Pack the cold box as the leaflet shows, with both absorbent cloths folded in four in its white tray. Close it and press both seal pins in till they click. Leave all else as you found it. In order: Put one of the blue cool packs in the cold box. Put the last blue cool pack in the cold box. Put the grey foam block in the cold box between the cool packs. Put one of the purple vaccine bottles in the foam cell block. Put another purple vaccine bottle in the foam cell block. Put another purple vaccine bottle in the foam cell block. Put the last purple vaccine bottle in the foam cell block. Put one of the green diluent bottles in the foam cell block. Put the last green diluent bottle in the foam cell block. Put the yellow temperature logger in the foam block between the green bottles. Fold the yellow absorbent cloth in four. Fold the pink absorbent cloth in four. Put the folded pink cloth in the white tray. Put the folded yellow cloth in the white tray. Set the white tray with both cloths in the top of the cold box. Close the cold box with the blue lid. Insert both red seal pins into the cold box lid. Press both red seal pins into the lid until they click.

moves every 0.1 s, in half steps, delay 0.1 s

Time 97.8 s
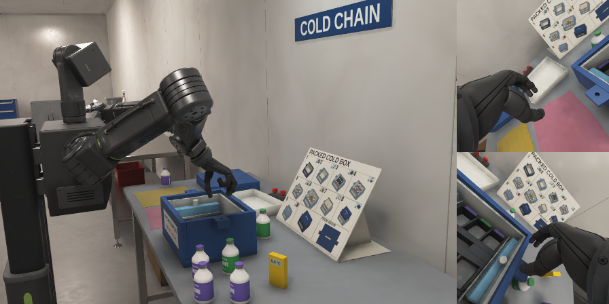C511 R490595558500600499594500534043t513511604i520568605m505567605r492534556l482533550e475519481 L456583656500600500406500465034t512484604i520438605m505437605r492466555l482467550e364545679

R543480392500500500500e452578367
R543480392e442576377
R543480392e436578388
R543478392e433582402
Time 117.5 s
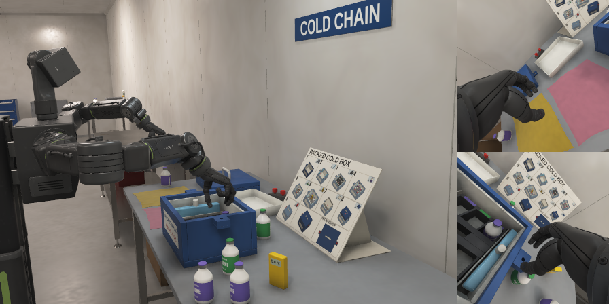C511 R488601551500600500593499536037t513514604i520564605m505565605r492534555l482532550e428552479 L423583689500600500406500466034t512484604i520438605m505437605r492466555l482467550e332545712

R477500382
R479500382
R479500384
R479500384
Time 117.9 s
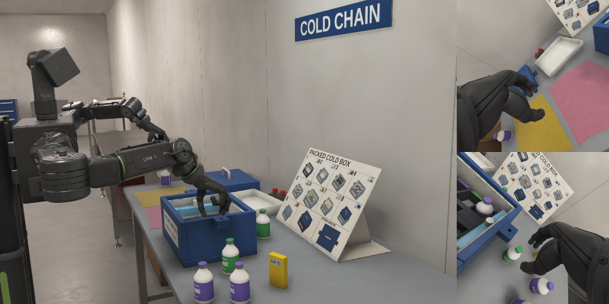C511 R484601531500600501593499536037t513514604i520564605m505565605r492534555l482532550e412557469 L423583689500600500406500466034t512484604i520438605m505437605r492466555l482467550e332545712

R479500384e415532474
R479502386e421532479
R479508394e430528485
R482524411e447526492
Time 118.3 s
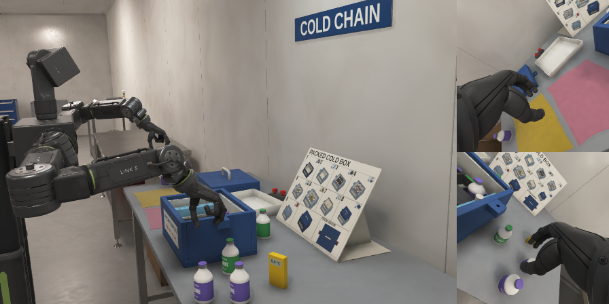C511 R481601512500600501593500536037t513514604i520564605m505565605r492534555l482532550e398562464 L423583689500600500406500466034t512484604i520438605m505437605r492466555l482467550e332545712

R487538430e458518494
R492550456
R495556475
R496548491
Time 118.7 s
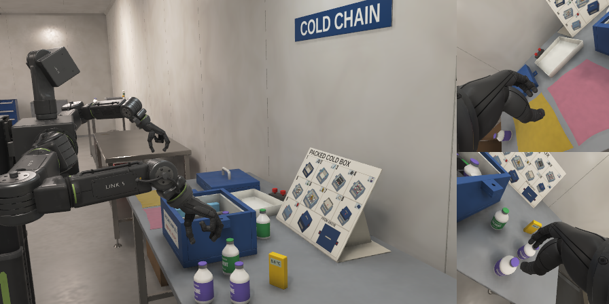C511 R480608501500600500593500536038t513514604i520564605m505565605r492534555l482532550e390566462 L423583689500600500406500466034t512484604i520438605m505437605r492466555l482467550e332545712

R496538497
R496520499
hold
R498502500
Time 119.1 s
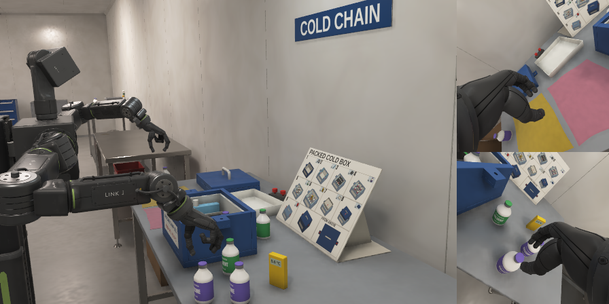C511 R479614500500600500593500536037t513514604i520564605m505565605r492534555l482532550e389565462 L424583689500600500406500466034t512484604i520438605m505437605r492466555l482467550e332545712

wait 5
R498498502
hold
hold
R498498502
hold
hold
hold
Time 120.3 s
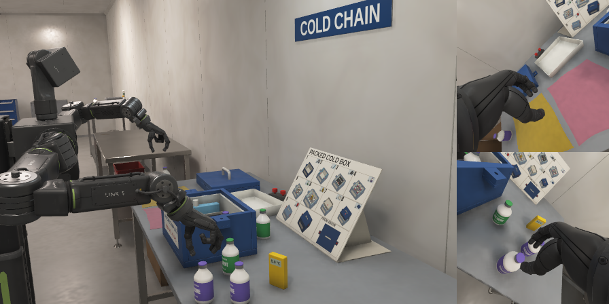C511 R479614501500600500593500535037t513514604i520564605m505565605r492534555l482532550e389565462 L423583689500600500406500466034t512484604i520438605m505437605r492466555l482467550e332545712

R498504500
R498508500
R498516502500502500500
R498522502
R498526502
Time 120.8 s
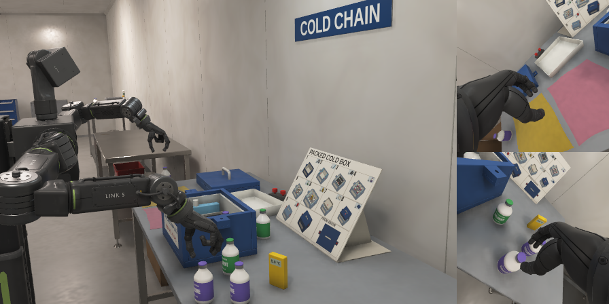C511 R479616501500600500594500535037t513514604i520564605m505565605r492534555l482532550e390565462 L423583689500600500406500466034t512484604i520438605m505437605r492466555l482467550e332545712

R498526502
R496524501
R496524499
R498520500
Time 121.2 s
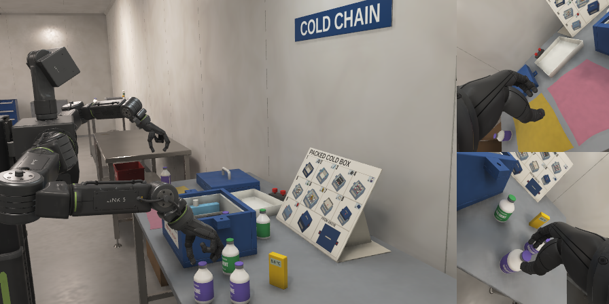C511 R479620501500600500594500535037t513514604i520564605m505565605r492534555l482532550e390565462 L424583689500600500406500466034t512484604i520438605m505437605r492466555l482467550e332545712

R498514500
hold
R498502500
hold
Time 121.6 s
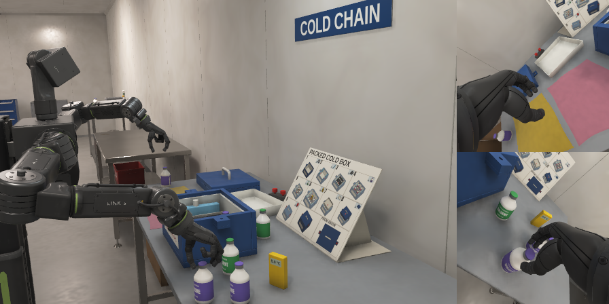C511 R479623501500600500594500535037t513514604i520564605m505565605r492534555l482532550e391565462 L424583689500600500406500466034t512484604i520438605m505437605r492466555l482467550e332545712

hold
Rt500505500i500495500m500495500
hold
Rt500505500m500495500
Rt500504500i500496500m500495500
Rt500504500i500496500m500495500
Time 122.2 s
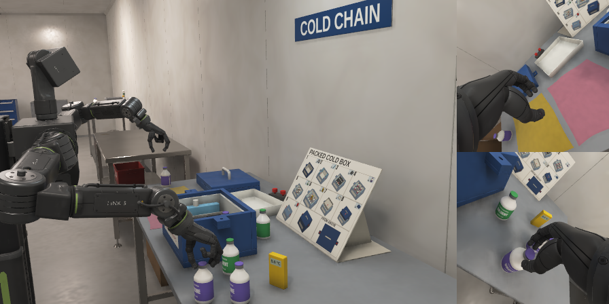C511 R479623501500600500594500535029t513518604i520560605m505560605r492534555l482532550e391565462 L424583689500600500406500466034t512484604i520438605m505437605r492466555l482467550e332545712

Rt500504500i500496500m500495500
Rt500504500i500495500m500495500
Rt500504500i500496500m500495500
Rt500504500i500495500m500495500
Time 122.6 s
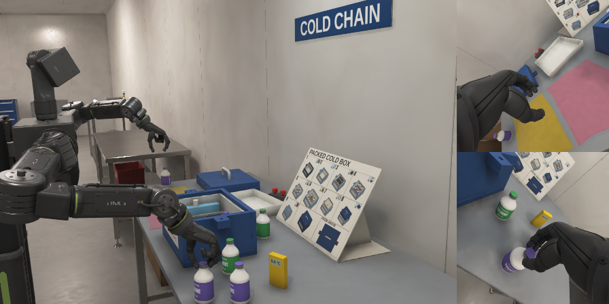C511 R479623501500600500594500535020t513522604i520555605m505554605r492534555l482532550e391565462 L423583689500600500406500466034t512484604i520438605m505437605r492466555l482467550e332545712

Rt500499500i500495500m500499500
Ri500495500
Rt500509498i499498499m500496498l501501499
Rt501517496i499497498m500493497r500500498l501500498
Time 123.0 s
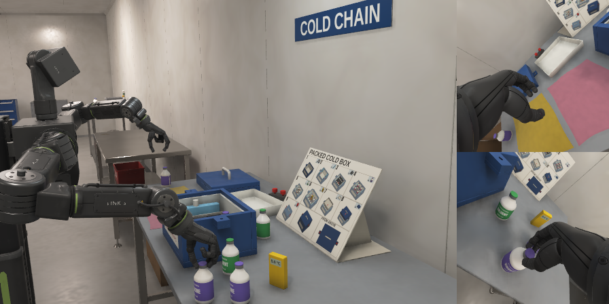C511 R479623501500600500594500535018t513521605i520551606m505552606r492534555l482532550e391565462 L423583689500600500406500466034t512484604i520438605m505437605r492466555l482467550e332545712

Rt501514497i499498499m500494498
Rt501513496i499495498m500494497r500500497l501500498
Rt501513496i499494498m500493497l501500498
Rr500500498
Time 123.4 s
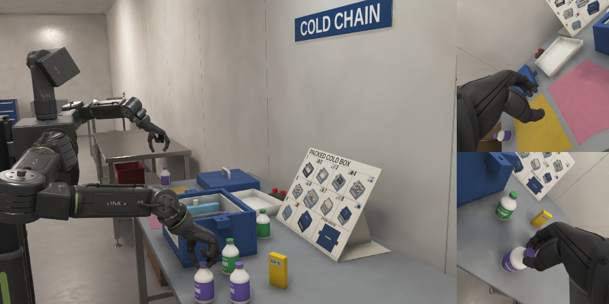C511 R479623501500600500594500535015t513524605i520552605m505552605r492534552l483533548e391565462 L423583689500600500406500466034t512484604i520438605m505437605r492466555l482467550e332545712

Rt501514496r500500498l500500498
Rm500492497r500500498l500500498
hold
Rr500500498l500500498
R498494500
R498486500i499494498r500501498l500501499
R498472502t501515496l500501499e496510501
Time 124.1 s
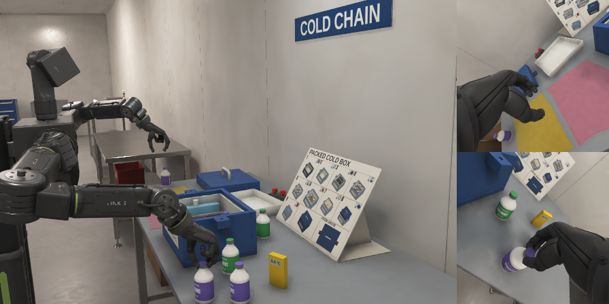C511 R479623501500600500594500535015t513524605i520552605m506552605r492534549l482533544e391565462 L424583689500600500406500466034t512484604i520438605m505437605r492466555l482467550e332545712

R498456502
R498434502t501516495r500501499l500501499
R498416500i499493498m499491496
R498404500t501518494i499492497m499490495
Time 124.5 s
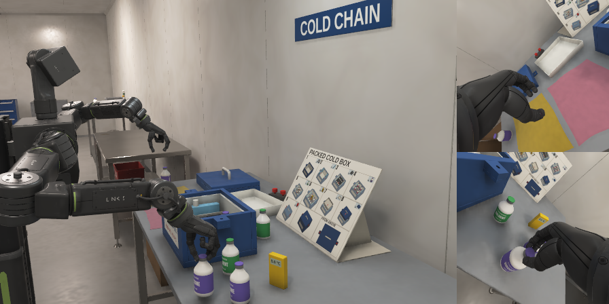C511 R479616501500600500594500535015t513524605i520552605m506552606r492535548l482534543e390566462 L424583689500600500406500466034t512484604i520438605m505437605r492466555l482467550e332545712

R498400500r499501499l500501500
R496398501
R497398504e514496501
R495404513e520496502
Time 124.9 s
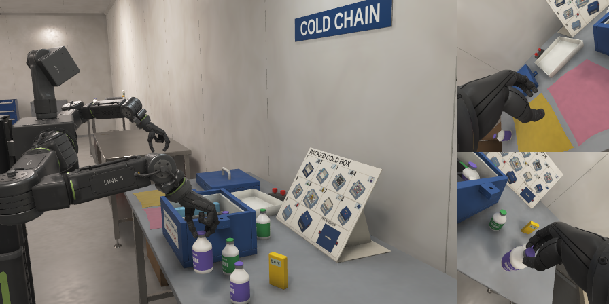C511 R479601501500600500594500535014t513524605i520551605m505551605r491536547l482535543e390565462 L424583689500600500406500466034t512484604i520438605m505437605r492466555l482467550e332545712

R495416528e526496503
R491432547
R488450563
R486470577
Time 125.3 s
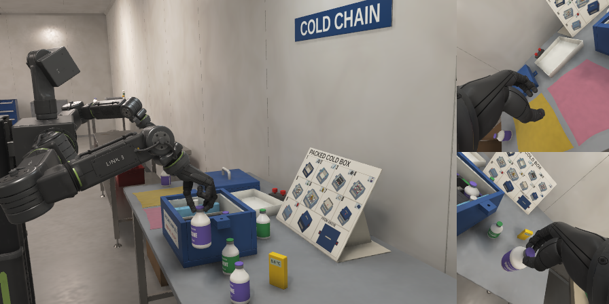C511 R479586505500600500594500535014t513524605i520551605m505551605r491536547l482535543e394564463 L424583689500600500406500466034t512484604i520438605m505437605r492466555l482467550e332545712

R484484585
R483494588
R483498590
R483498592
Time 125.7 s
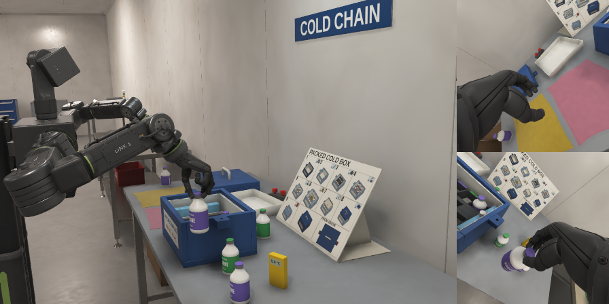C511 R477582518500600500594500535014t513524605i520551605m505551605r491536547l482535543e399561464 L424583689500600500406500466034t512484604i520438605m505437605r492466555l482467550e332545712

R483498592
R483498592
R485498591
R485498593
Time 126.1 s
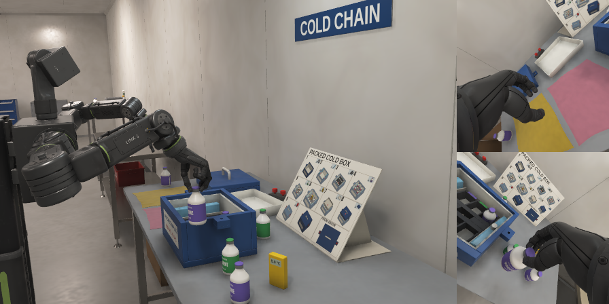C511 R474582533500600500594500535014t513524605i520551605m505551605r491536547l482535543e408557467 L424583689500600500406500466034t512484604i520438605m505437605r492466555l482467550e332545712

R485498593
R483498592
R483498590e568466547
R483498590e568464551
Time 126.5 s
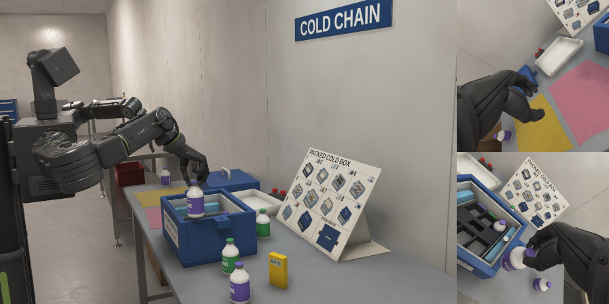C511 R472582549500600500594500534014t513524605i520551605m505551605r491536547l482535543e419552472 L424583689500600500406500466034t512484604i520438605m505437605r492466555l482467550e332545712

R483500588e567464557
R484508585e560460558
R486516575e550458556
R489530557e537464544
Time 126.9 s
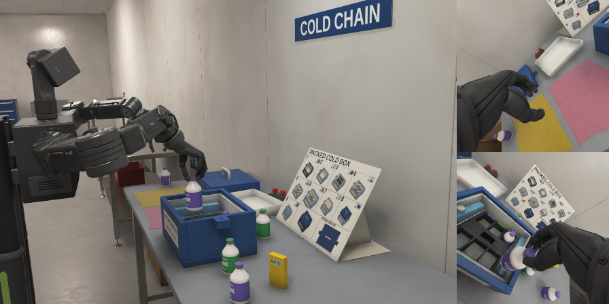C511 R470583564500600500594500535014t513524605i520551605m505551605r491536547l482535543e430546482 L423583689500600500406500466034t512484604i520438605m505437605r492466555l482467550e332545712

R491542539e527480531
R494552521
R494558509
R498560502
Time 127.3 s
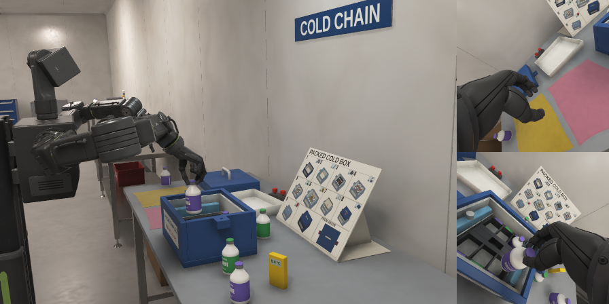C511 R468589572500600500594500535014t513524605i520551605m505551605r491536547l482535543e436542488 L423583689500600500406500466034t512484604i520438605m505437605r492466555l482467550e332545712

R498560500
R498552498
R498540498
R496524497
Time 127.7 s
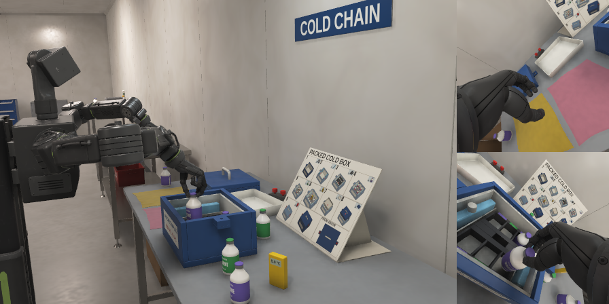C511 R468599572500600500594500535014t513524605i520551605m505551605r491536547l482535543e437545489 L423583689500600500406500466034t512484604i520438605m505437605r492466555l482467550e332545712

hold
hold
R498498500
hold
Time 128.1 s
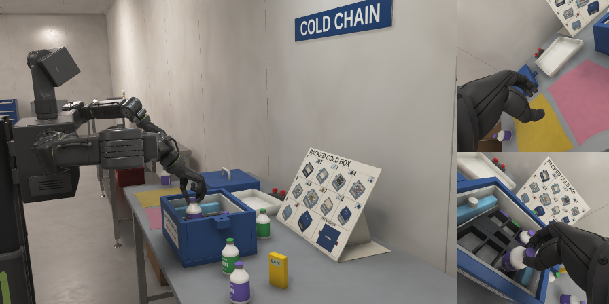C511 R468603572500600500594500535014t513524605i520551605m505551605r491536547l482535543e438547489 L423583689500600500406500466034t512484604i520438605m505437605r492466555l482467550e332545712

hold
R498500498
hold
R497506495
R497510495
R497514495
R496516497
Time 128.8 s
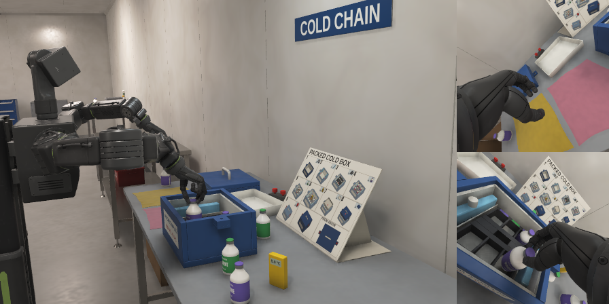C511 R468604572500600500594500535014t513524605i520551605m505551605r491536547l482535543e437547489 L423583689500600500406500466034t512484604i520438605m505437605r492466555l482467550e332545712

R498522500t502519494m499491496
R498526500
R498532500
R498534500e507508507
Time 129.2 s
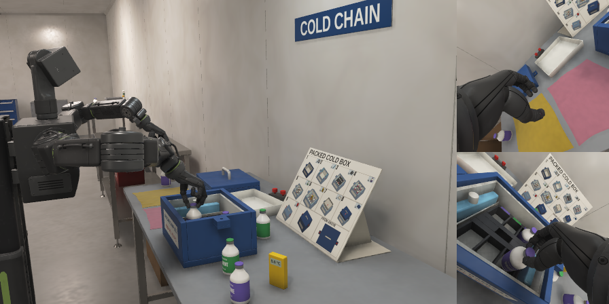C511 R468607572500600500594500535014t513524605i520551605m505551605r491536547l482535543e438549489 L423583689500600500406500466034t512484604i520438605m505437605r492466555l482467550e332545712

R498534498e505510505
R498532498e505510505
R498528498e505508505
R498524500
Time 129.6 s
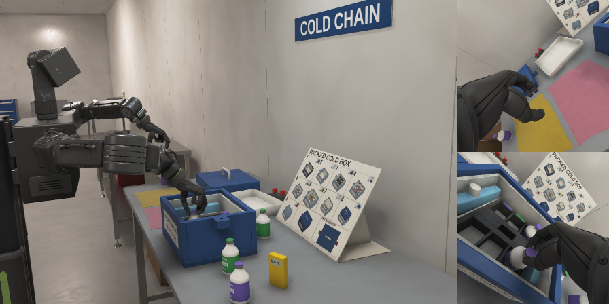C511 R468613572500600500594500535014t514525605i520552605m505551605r491536547l482535543e439551490 L423583689500600500406500466034t512484604i520438605m505437605r492466555l482467550e332545712

R498516500
R496512499
hold
hold
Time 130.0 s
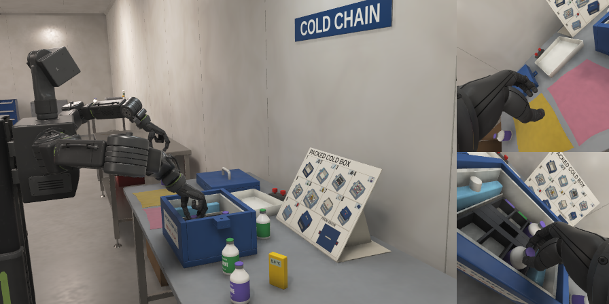C511 R468617572500600500594500535014t514525605i520552605m505551605r491536547l482535543e439552490 L423583689500600500406500466034t512484604i520438605m505437605r492466555l482467550e332545712

hold
hold
Rt500518494
R498500498
hold
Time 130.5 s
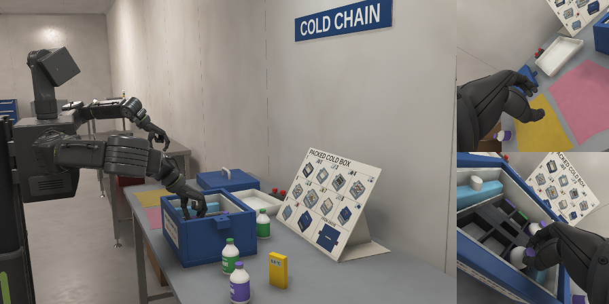C511 R468617572500600500594500535014t514525605i520552605m505551605r491536547l482535543e439552491 L423583689500600500406500466034t512484604i520438605m505437605r492466555l482467550e332545712

R499500496
hold
hold
hold
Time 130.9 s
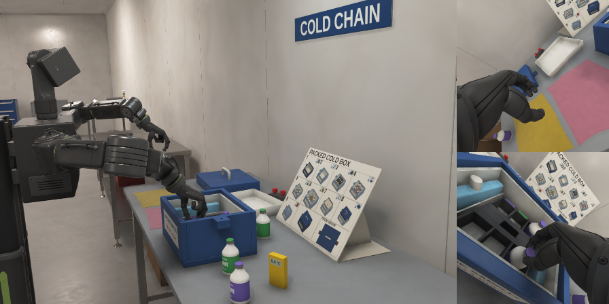C511 R468617572500600500594500535014t513525605i520552605m505551605r491536547l482535543e439552490 L423583689500600500406500466034t512484604i520438605m505437605r492466555l482467550e332545712

Rt500514495i499494498m500493497
Rt500505499i500498499m500498499
Rt500499500i500501500m500501500
Rt500499500i500501500m500501500
Rt500498500i500502500m500502500
Rt500498500i500502500m500502500
Rt500495500i500506500m500507500r500499501l500499501
Ri499506500m500507500l500500502
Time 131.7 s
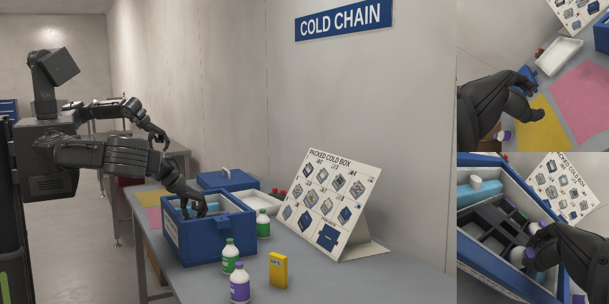C511 R468617572500600500594500535019t513522605i521554605m505554605r491536547l482535543e439552490 L423583689500600500406500466034t512484604i520438605m505437605r492466555l482467550e332545712

Rr500498505l500499503
Rt499499500r500499504l501498504
Rm501501500l501498504
Rr500500502
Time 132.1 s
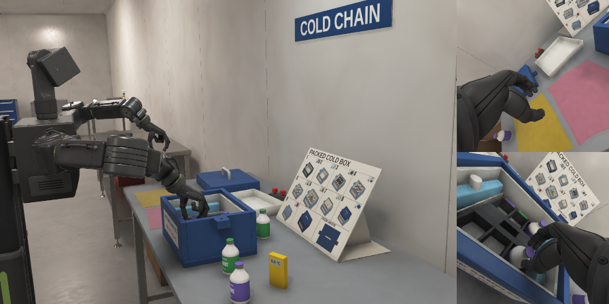C511 R468617572500600500594500535030t513518605i520560605m505561605r491534551l482533547e439552490 L423583689500600500406500466034t512484604i520438605m505437605r492466555l482467550e332545712

Rr500500502l501499502
Rl500500502
Rr500500502
Rr500500502
hold
R498496500
